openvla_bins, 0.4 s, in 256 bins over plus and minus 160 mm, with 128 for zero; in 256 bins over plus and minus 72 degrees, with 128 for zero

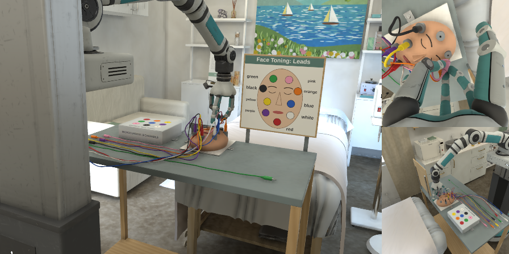R 130 -45 1415, -2 97 25, 98 7 -16, 8, tips 0 -12 146, 89 -29 145, 7 10 146, -6 9 146, -89 -29 145. Base. Camera 430, 3 -97 -25

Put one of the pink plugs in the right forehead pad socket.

126 142 131 128 128 128 0 128 127 129 128 128 128 129 129 129 127 130 129 128 128 128 128 128 128
